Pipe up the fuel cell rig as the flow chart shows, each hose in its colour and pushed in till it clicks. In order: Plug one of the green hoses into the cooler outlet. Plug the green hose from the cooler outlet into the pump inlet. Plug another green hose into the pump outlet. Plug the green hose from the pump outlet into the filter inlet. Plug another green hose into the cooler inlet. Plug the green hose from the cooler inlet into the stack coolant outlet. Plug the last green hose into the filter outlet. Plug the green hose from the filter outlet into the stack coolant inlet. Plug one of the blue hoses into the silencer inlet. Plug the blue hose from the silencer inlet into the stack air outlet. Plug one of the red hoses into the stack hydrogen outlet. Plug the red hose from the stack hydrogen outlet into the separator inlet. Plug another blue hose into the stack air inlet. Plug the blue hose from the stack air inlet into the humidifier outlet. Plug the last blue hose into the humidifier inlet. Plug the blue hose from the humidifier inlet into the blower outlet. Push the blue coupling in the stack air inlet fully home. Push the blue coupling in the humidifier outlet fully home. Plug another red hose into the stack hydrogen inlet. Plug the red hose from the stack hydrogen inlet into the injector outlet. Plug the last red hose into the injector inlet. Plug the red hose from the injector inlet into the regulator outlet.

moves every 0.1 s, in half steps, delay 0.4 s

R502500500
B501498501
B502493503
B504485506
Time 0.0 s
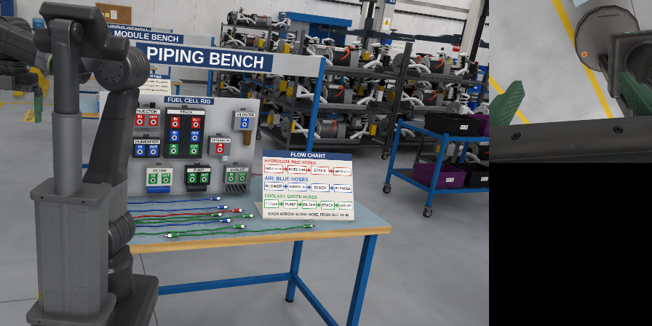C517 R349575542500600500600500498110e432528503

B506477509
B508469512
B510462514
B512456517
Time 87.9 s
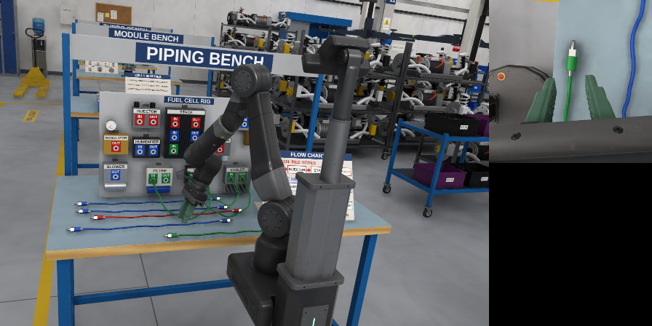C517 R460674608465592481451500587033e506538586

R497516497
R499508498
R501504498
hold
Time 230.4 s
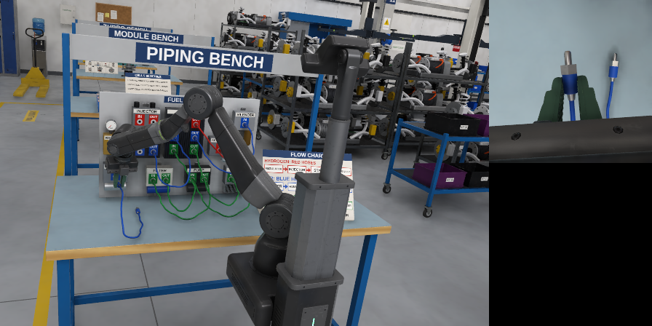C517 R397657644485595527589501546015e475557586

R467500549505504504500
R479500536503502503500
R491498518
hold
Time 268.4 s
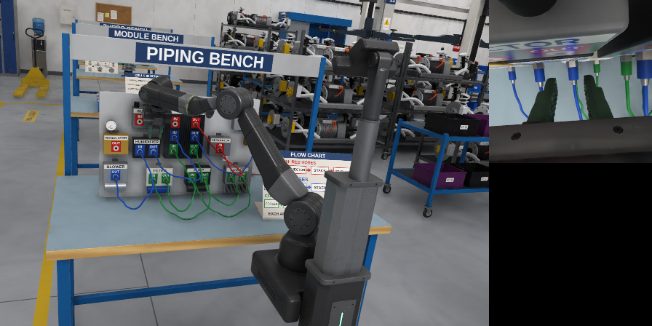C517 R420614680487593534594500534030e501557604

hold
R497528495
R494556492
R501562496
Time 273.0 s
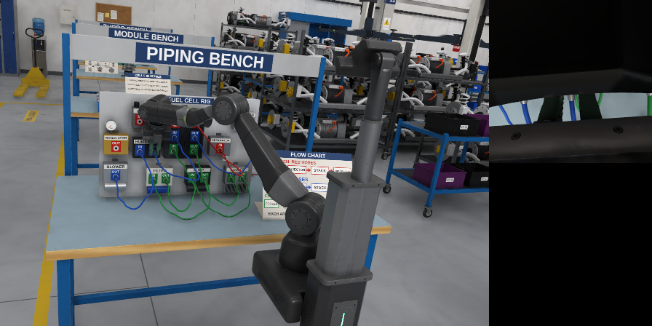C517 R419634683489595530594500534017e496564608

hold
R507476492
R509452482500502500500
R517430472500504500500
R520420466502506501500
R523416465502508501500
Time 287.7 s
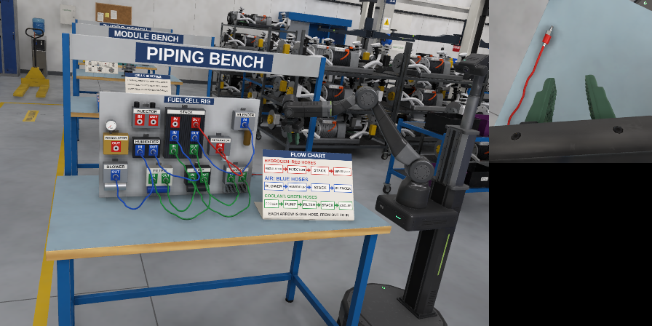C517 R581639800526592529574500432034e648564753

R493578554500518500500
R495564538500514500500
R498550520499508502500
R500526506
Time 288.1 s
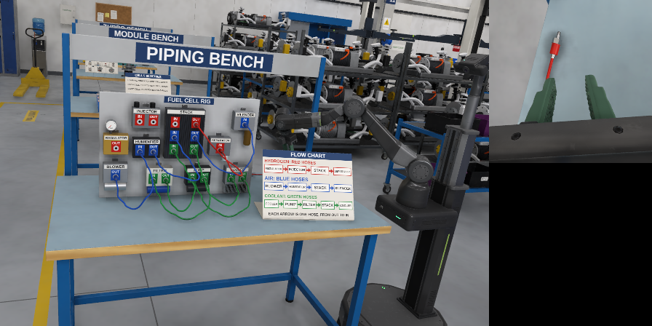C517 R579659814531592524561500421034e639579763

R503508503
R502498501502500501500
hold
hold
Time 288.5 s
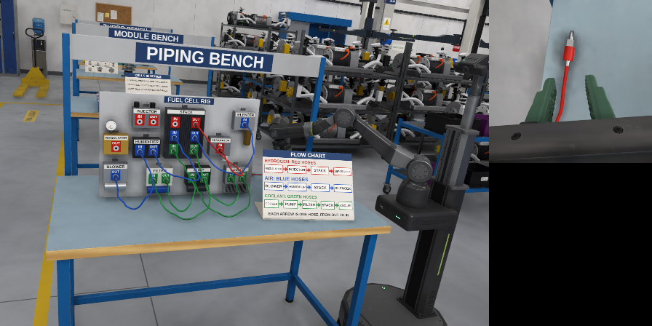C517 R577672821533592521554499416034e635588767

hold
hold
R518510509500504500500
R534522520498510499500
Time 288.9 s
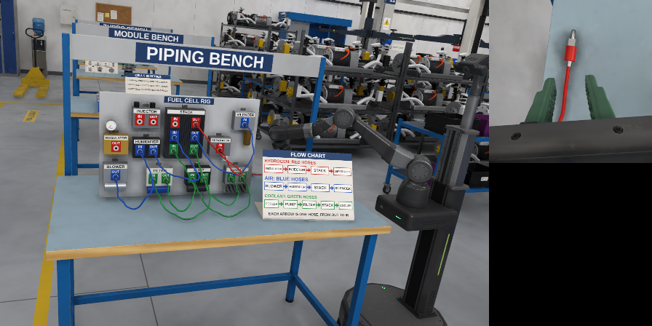C517 R577672821533592522554500416034e635588767

R534528520
R522526510
R512516503
hold
R502498499
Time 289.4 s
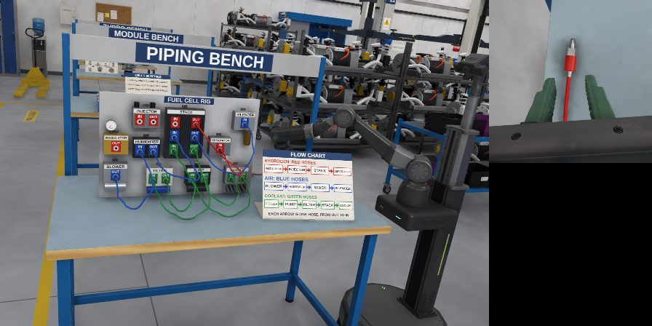C517 R582676824534592519550499414034e636588770

hold
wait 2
R508516502502502501500
R515534506
R515534506
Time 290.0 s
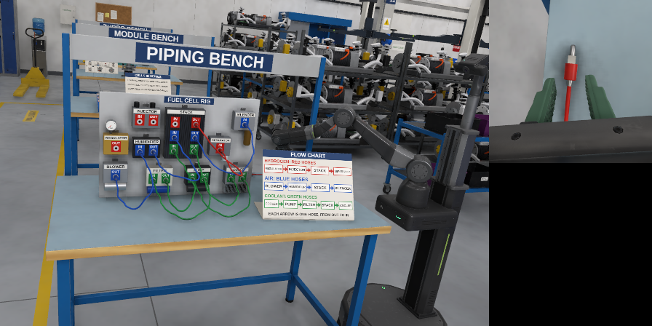C517 R583679825534592519550499414034e636588771

R511522505
R508514502
R506510500
hold
hold
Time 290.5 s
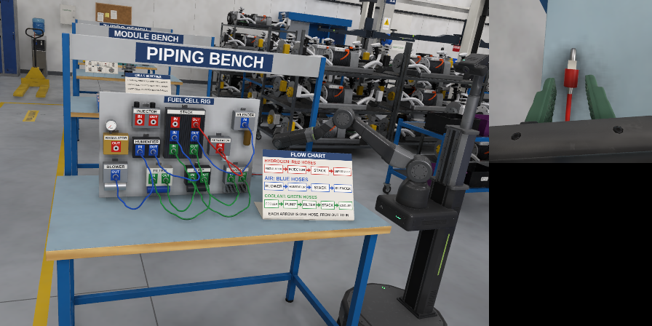C517 R585685826534592520550500413034e636590772

R502498501499500502467
hold
hold
hold
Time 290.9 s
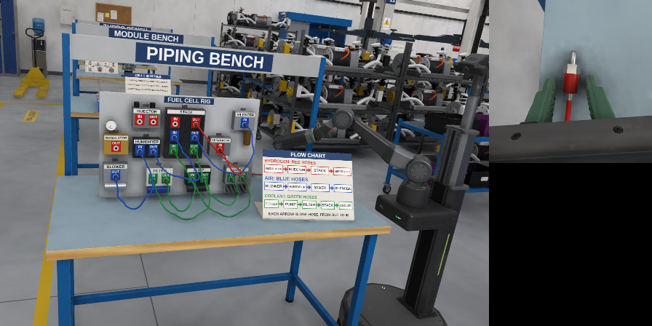C517 R586687826534592520550500413034e635590772

hold
hold
R502496499
hold
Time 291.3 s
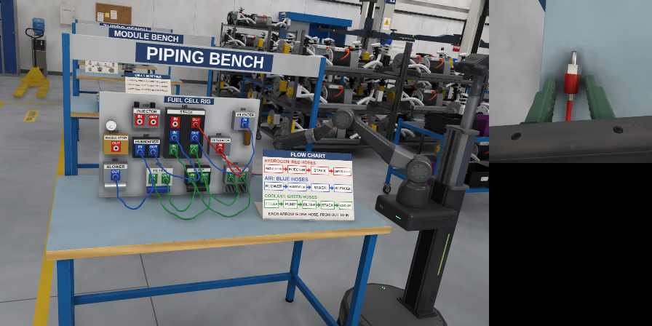C517 R586687827534592519550500413019e636590772

hold
hold
R517482492500498500500
R532462489501494498500
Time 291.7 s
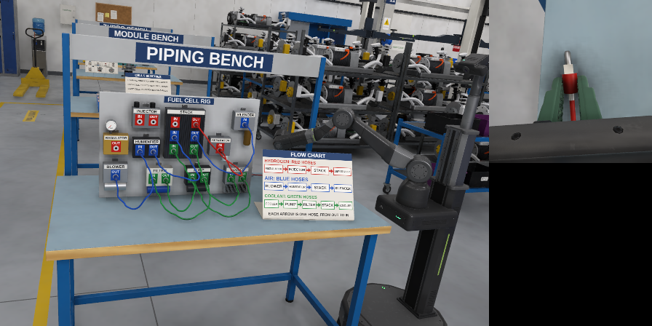C517 R586687826533592519550500413015e636590772

R544442484500490500500
R553434482500490500500
R559428484501488498500
R560428488501486498500
R560428494501486498500
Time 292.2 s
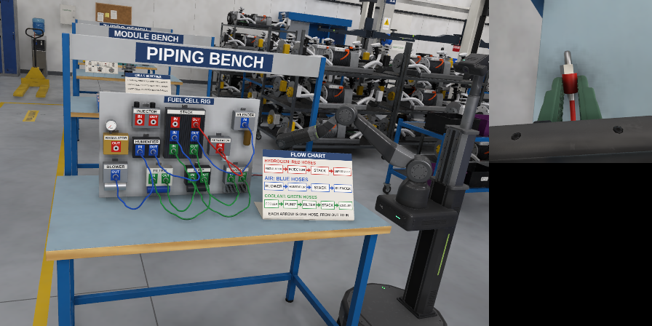C517 R591680825533592521553500415015e640580770

R561428497501486498500
R563430499501484498500
R563430499502484499500
R563430499502484499500
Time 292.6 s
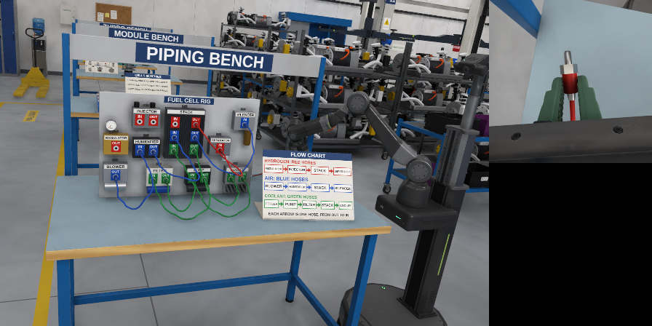C517 R603665822531592524561500421015e652564766

R561428499501484498500
R561430499501484498500
R563430499501484498500
R562430501501484498500
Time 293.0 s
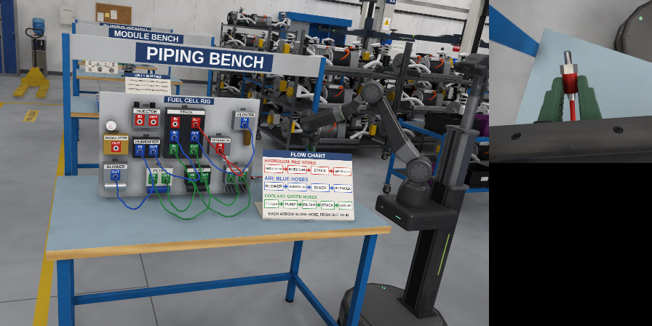C517 R616651822529591529570501429015e666550762

R560428503502484499500
R557428504502482499500
R554426507503478497500
R552422515503478497500
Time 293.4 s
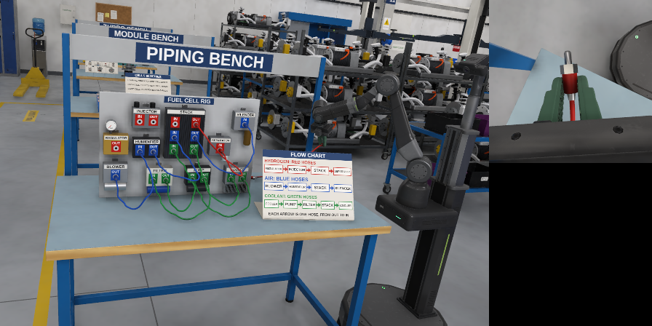C517 R629636822526591533578500438015e681540758

R549422516503476497500
R547422518502476499500
R547422518504476499500
R547422518504474499500
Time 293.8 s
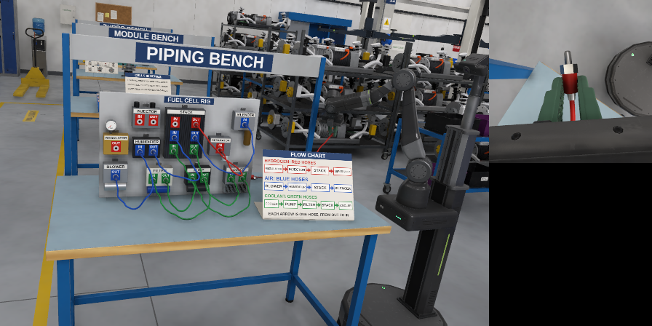C517 R640620825522590538587500451015e696533753

R547424516505474497500
R546424515505476497500
R545422517504476499500
R545422517504476499500
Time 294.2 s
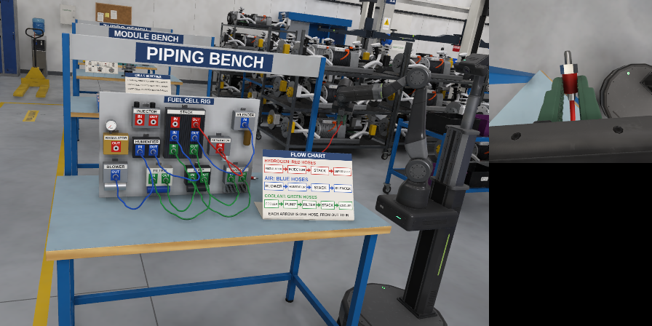C517 R650604829515589544595500468015e710529747

R545422517504474499500
R539420517504472499500
R531416515506468500500
R523416515506466500500
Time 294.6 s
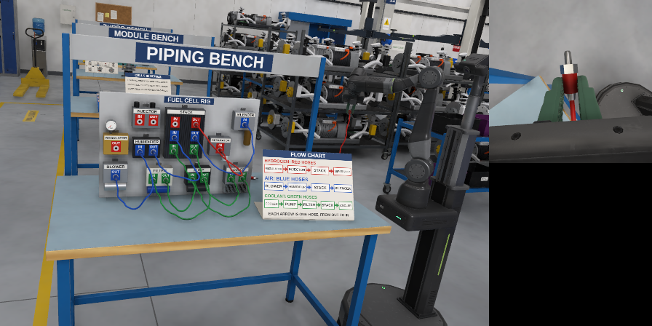C517 R659588833507587548599500486015e722527742

R518414516508464500500
R516414517508462500500
R516416515508462502500
R513426512506466502500
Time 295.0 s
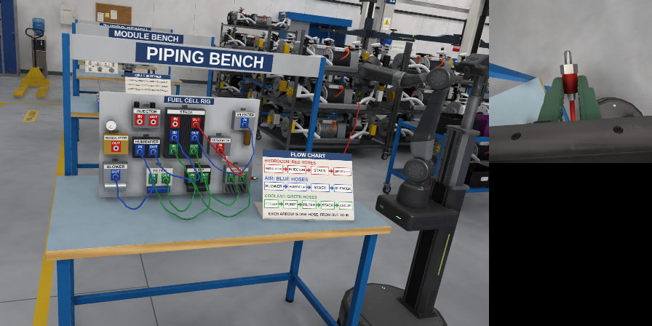C517 R666570836495585552600500509015e729527737

R510438509506474502500
R505464506504484501500
R502486501
hold
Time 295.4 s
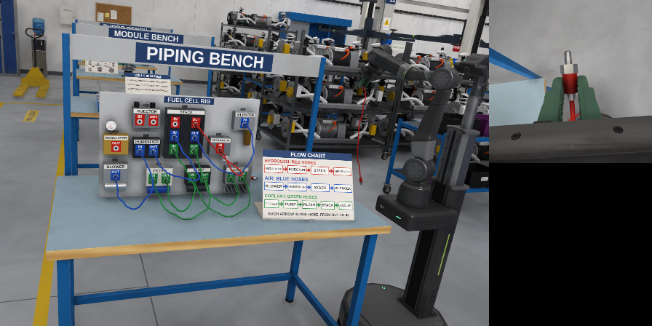C517 R670553840480582553594500535015e731527734

hold
hold
hold
R499500498
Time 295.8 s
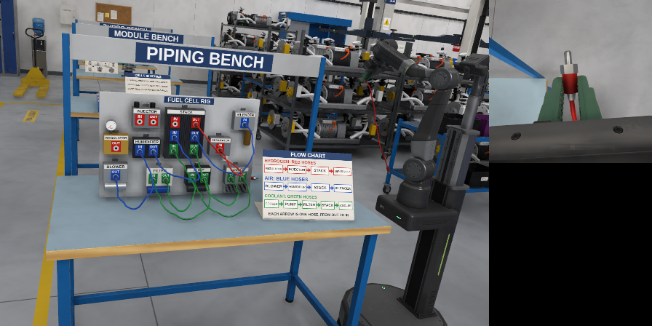C517 R670548841475581553591500542015e730527735

hold
R499500498
hold
hold
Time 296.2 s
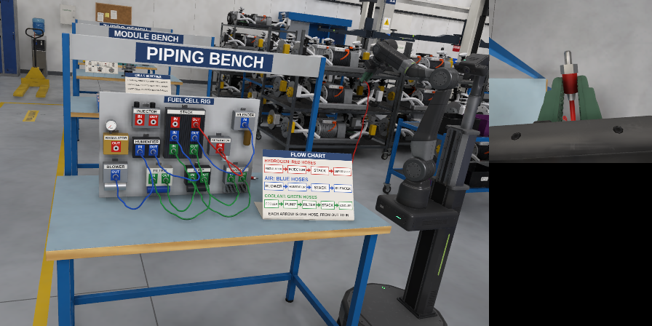C517 R670549841476581553591500542015e730527735

hold
hold
hold
hold
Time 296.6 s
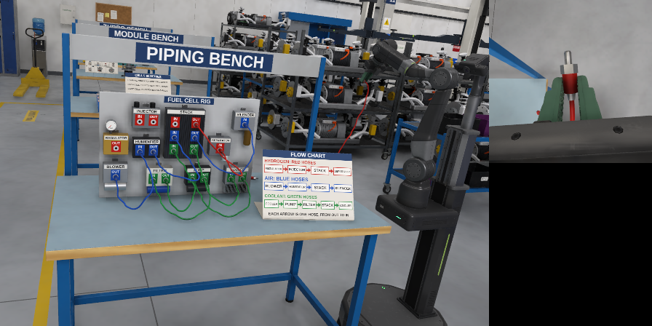C517 R670549841476581553591500542015e730527735

B499501499
B497506494
B494514486
B491522478
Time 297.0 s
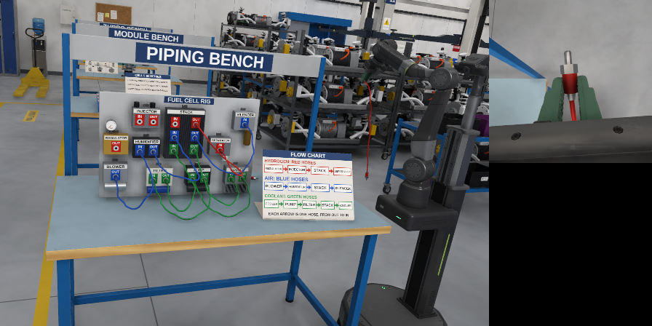C517 R670549841476581553591500542015e730527735

R504496493500500500500 B488530470
B485537463
B482544456
B480550449
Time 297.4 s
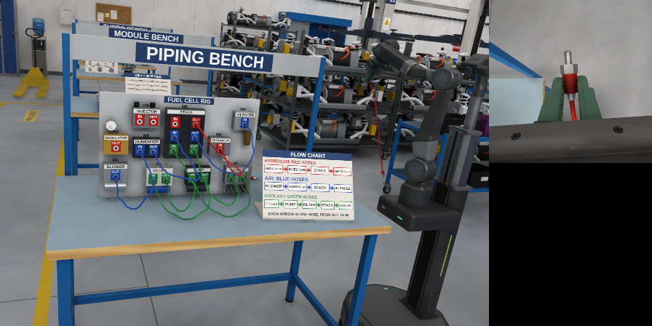C517 R677549840478582553592500538015e734527731

B478556444
B477560440
B475564437
B475566434
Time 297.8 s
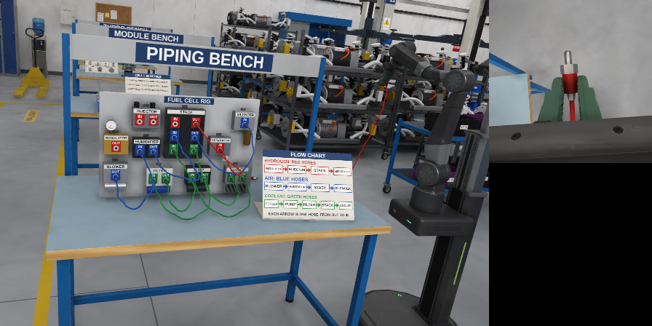C517 R703549832485582556596500526015e745527717

B475567433
B475566433
B475565434
R498500498 B475564437
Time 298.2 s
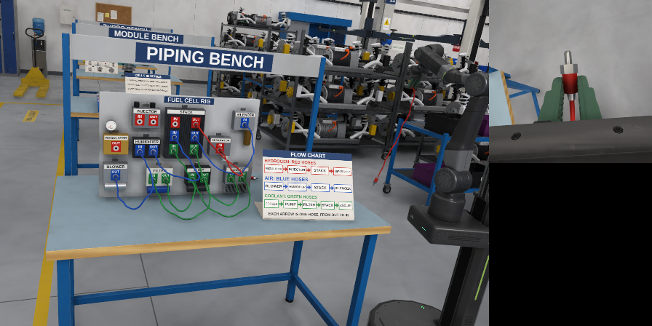C517 R738549815495582557600500508015e758527695

B476561440
B478556444
B480551448
B482545454
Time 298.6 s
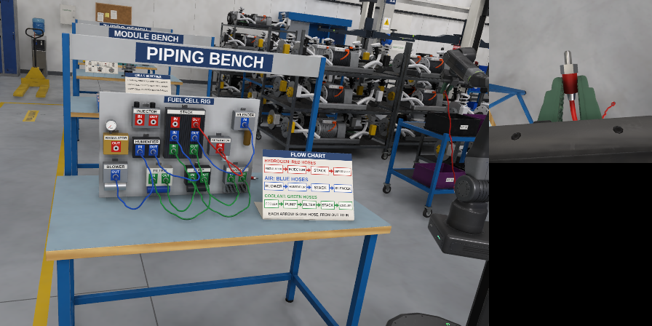C517 R771549791506582557599500489015e767527669

B485539461
B487531469
B490523476
B493515484
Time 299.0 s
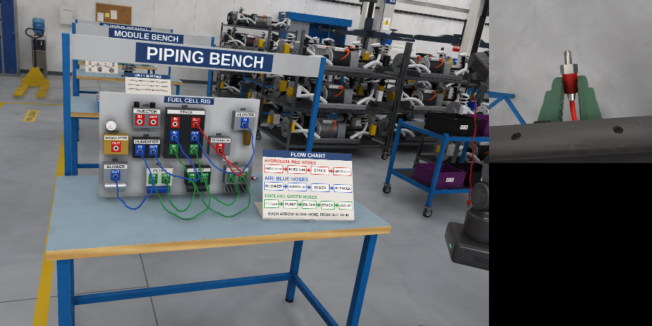C517 R793549767515582556596500473015e771527648

B497507493
B500503498
B502505498
B504510496
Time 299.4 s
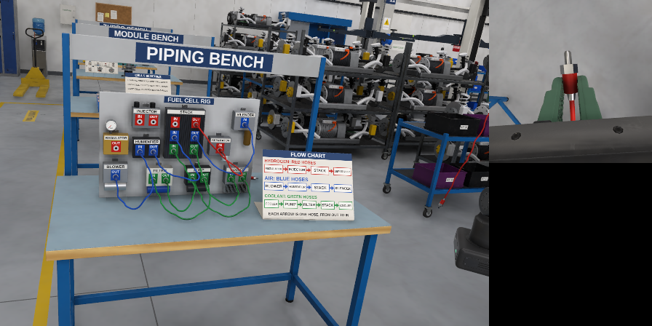C517 R803549754519582555594500466015e771527637

B506514494
B508518492
B509523490
B511527488
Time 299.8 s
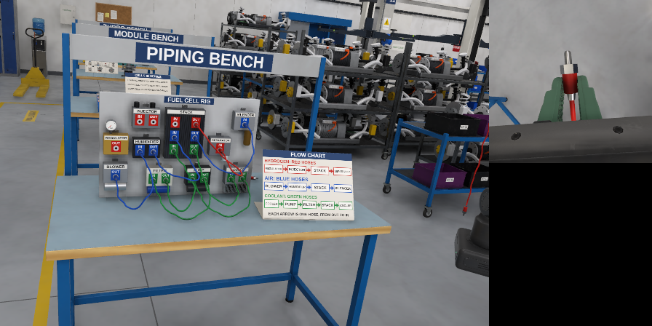C517 R802549753520582554594500465015e769527635

B512531486
B514535484
B516539482
B518542480
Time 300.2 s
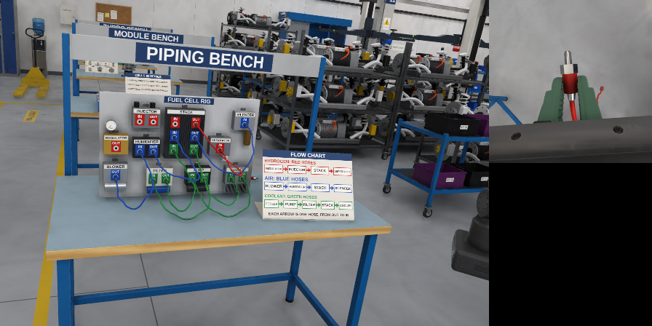C517 R798549746521582554593500463015e762527629

B519545479
B520549478
B522552476
B523555475
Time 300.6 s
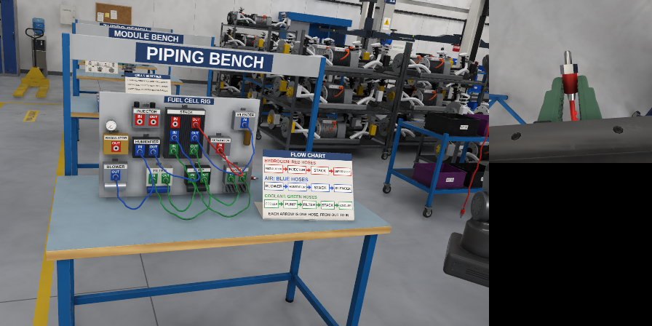C517 R791549733524582552591500458015e749527618

B524557474
B525560473
B527562471
B528564470
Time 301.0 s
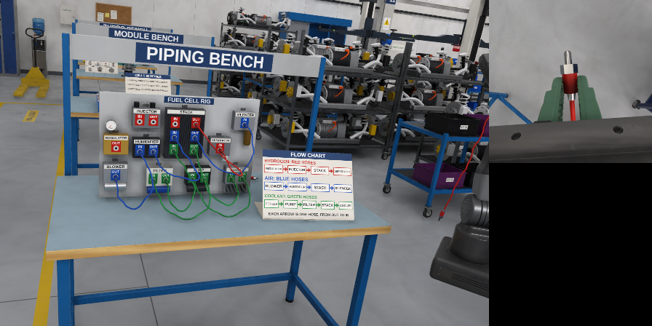C517 R780549717528582551588500452015e730527605

B528566470
B528568469
B529569468
B530569468
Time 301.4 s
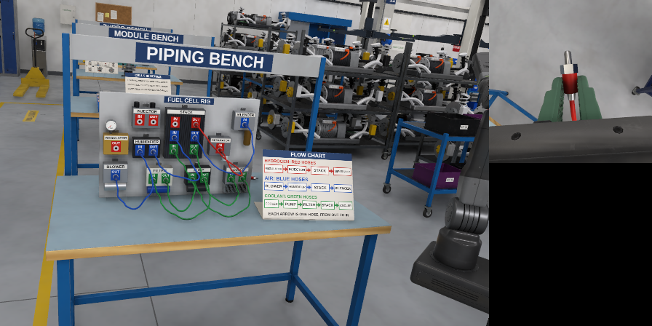C517 R766549698532582548583500444015e706527591

B530570468
B530571468
B530571467
B531571467
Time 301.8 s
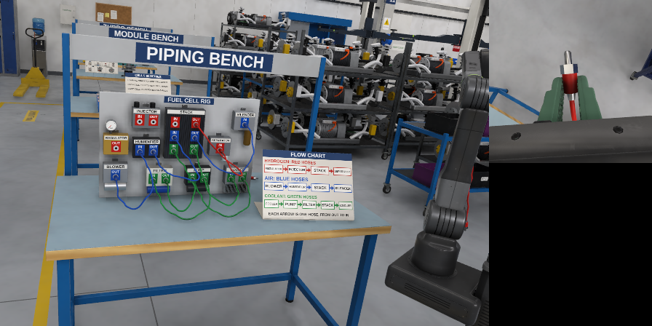C517 R748549678536582545578500437015e679527578

B530570468
B530569468
B529568468
B529568469
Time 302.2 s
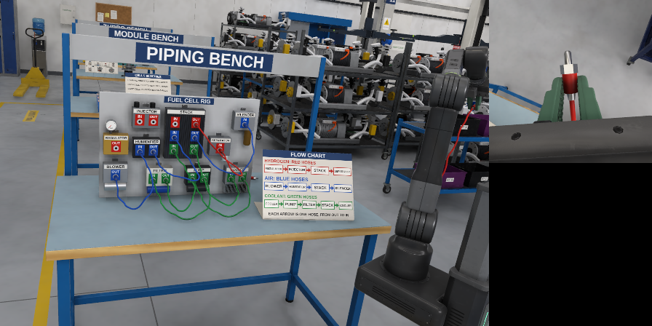C517 R727549660541582541571500430015e649527567

B528566470
B527564471
B526562471
B526561472
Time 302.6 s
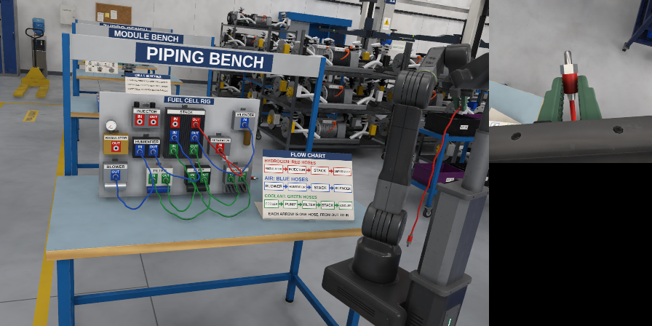C517 R706549645544582537564500423015e619527559

B525558474
B523555475
B521552476
B520549477
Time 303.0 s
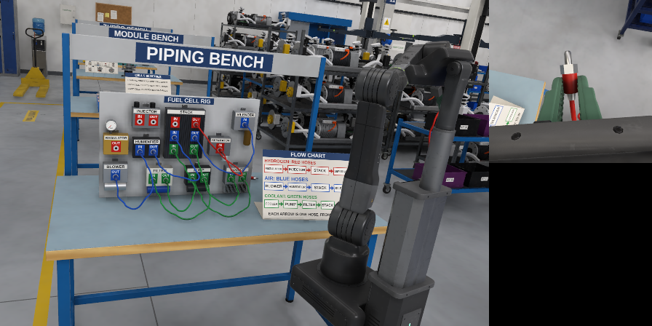C517 R685549632547582533557500418015e591527554

B519546479
B518542481
B516539483
B515535484
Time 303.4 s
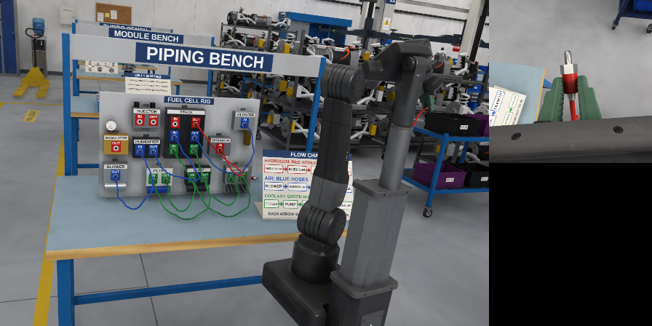C517 R667549623550582530551500414015e568527552

B513531486
B511527487
B509523489
B507519492
